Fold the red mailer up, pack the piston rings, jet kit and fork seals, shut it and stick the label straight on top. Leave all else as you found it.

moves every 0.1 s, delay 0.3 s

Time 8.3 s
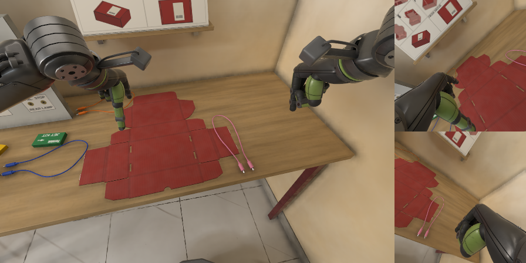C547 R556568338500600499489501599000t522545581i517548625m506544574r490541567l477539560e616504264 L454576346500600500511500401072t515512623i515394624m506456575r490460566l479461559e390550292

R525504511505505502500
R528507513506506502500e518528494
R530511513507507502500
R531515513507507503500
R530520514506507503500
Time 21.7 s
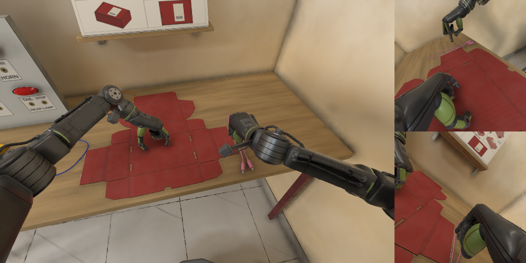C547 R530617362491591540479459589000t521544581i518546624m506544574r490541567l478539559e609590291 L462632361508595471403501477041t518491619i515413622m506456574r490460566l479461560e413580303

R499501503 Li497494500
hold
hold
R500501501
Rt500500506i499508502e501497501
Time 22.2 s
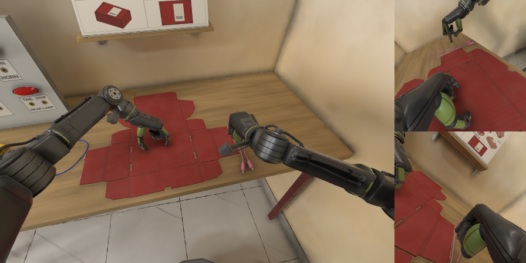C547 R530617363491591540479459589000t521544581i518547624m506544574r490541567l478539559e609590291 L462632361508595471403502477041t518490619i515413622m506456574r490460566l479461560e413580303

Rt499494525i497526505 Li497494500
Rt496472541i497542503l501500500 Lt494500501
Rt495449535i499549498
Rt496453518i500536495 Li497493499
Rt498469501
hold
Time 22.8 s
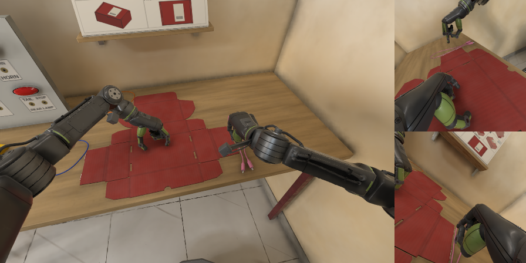C547 R530617363491591540479459589004t519538606i515570629m506544574r490541567l478539559e609589291 L462632361508595471403502477041t517490619i515413622m506456574r490460566l479461560e413580303

hold
Lt494501500
R498501501t500507501i500496501
R488502494499500500500t500516500i500489501
R476504485497500499500t500517496i500488501 Lt495501500
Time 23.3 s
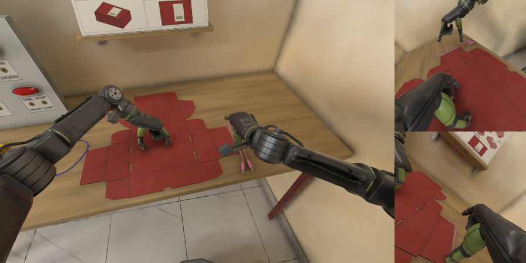C547 R530617363491591540479459589071t515489623i515605624m506544574r490541567l478538560e609589291 L462632361507595471403500477041t517490620i515412621m506456574r490460566l479461560e413580303

R470505481496500499500t500514491i500487495 Li497493501
R469504481496500499500t501512485i500487488 Li497492501
R470504481496500499500t500509490i500488488e474513513
R470505481496500499500t500511500i501486495m500500498r500500498l501501499e473512512 Lt495500501
R470505482497500499500t500501497i501498493m501500500r500500499l501501500e471513510
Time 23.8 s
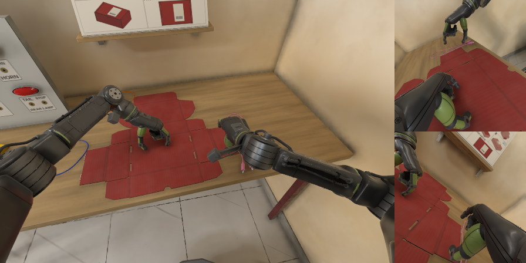C547 R522619357492593537479462590045t515507620i515591624m506544574r490541567l478538560e603594294 L462632361508595471403501477042t517491619i515413621m506456574r490460566l479461560e413580303

R470505482497500499500t498498497i500501495m500500501e469513509
R470505481496500499500t500496495m500500501l500500501
R470504481496500499500 Li497491500
R470504481496500499500 Li498491500
R470505481496500499500
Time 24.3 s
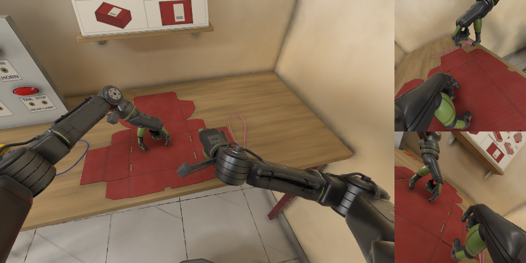C547 R506621346493595531479468592028t516517609i516577609m507544574r490541566l479539559e588601300 L462632361508595471403502477041t517490619i515413622m506456574r490460566l479461560e413580303

R471505481496500499500e467508504 Li498491499
R471505481496500499500e467506503
R471505481497500499500
R471505481497500499500 Lt495502501
R471504482496500500500
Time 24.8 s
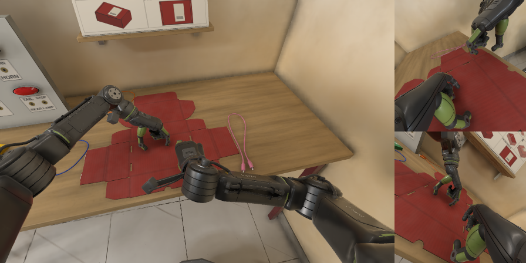C547 R490624334495597524478476595031t516515607i516579609m506544574r490541566l479539560e569607302 L462632361508595471403502477041t518490619i515412622m506456574r490460566l479461560e413580303

R472504482496499500500
R482503489
R494501497499500500500
Li497492500
Lt495503501
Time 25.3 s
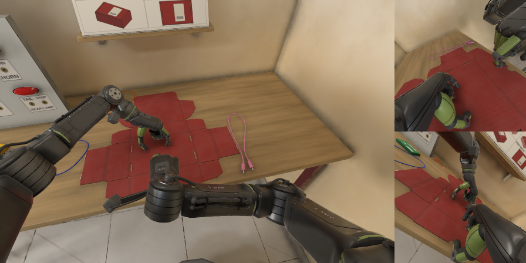C547 R473626323496598518478482596031t516515607i516579609m506544574r490541566l479539560e551611301 L462632361508595471403501477041t518490619i515412622m506456574r490460566l479461560e414580303

hold
hold
R499509504
R498518507e504501499 Li497491500
R498520506
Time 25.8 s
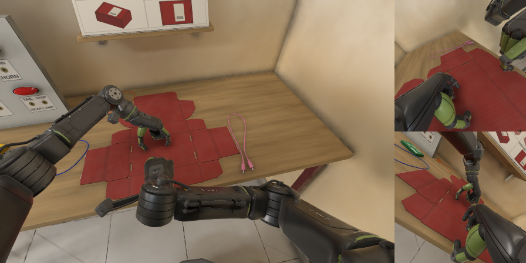C547 R472626322496598517478483596031t516515607i516579609m506544574r490541566l479539560e549611300 L462632361508595471403501477041t518490619i515412622m506456574r490460566l479461560e414580303

R498516505 Lt495503501
R499513503
R501511503
hold
R501504502
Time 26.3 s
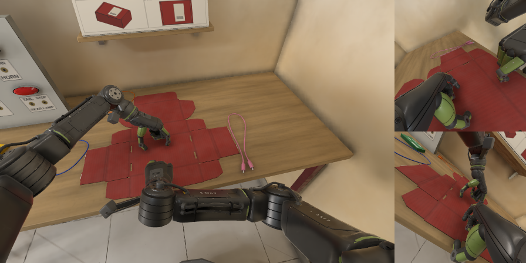C547 R470635324496599517478483596031t516515607i516579609m506544574r490541566l479539560e550612299 L462632361508595471403501477041t518490619i515412622m506456574r490460566l479461560e414580303

R501504502t500500501
L500519498
Li497490500
R501503503 L500520498
R501502503t501499501
R501502504
R501501505t501498501 Lt495504501
R501502506
